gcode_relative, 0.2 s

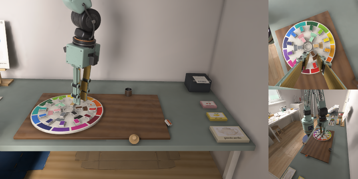R 622 -5 87, -8 9 -99, 98 21 -6, 35. Base. Camera 68 -699 566, 72 53 -45, 61 -79 5

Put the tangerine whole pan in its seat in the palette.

G91 G1 X22.3 Y-41.2 Z0.3 A2.5 B0.6 C6.1 S35.4
